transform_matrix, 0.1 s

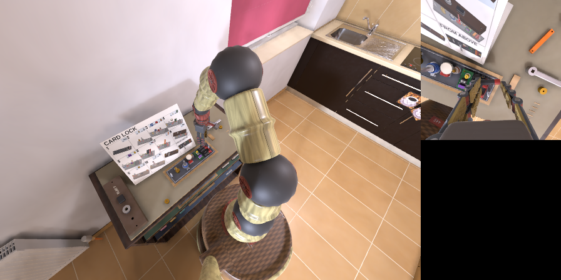R 516 -66 93, 0 0 -100, 63 -78 0, 49. Base. Camera 38 157 905, 47 -26 -84, -49 -87 0
matrix: 0.777 0.629 -0.005 0.516 0.629 -0.777 -0.001 -0.066 -0.004 -0.002 -1.000 0.093; gripper: 0.049
base: 0.000 0.000 0.000

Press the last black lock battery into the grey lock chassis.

matrix: 0.876 0.483 -0.013 0.493 0.483 -0.876 0.006 -0.055 -0.008 -0.011 -1.000 0.093; gripper: 0.044
